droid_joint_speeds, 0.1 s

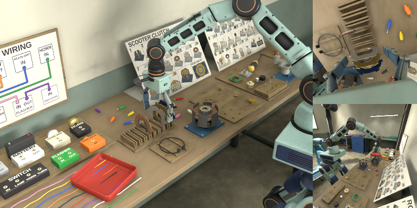R joints 9 51 38 83 -34 58 -43, 586 147 894, 0 0 -100, 98 -18 0, 123. Torso joints 354. Base. Camera -227 1211 1778, 52 -67 -53, -80 -60 -2

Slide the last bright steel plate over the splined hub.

[-0.01, 0.02, -0.01, -0.03, 0.00, 0.00, 0.00, 0.11, 0.000, 0.000, 0.000, 0.00]
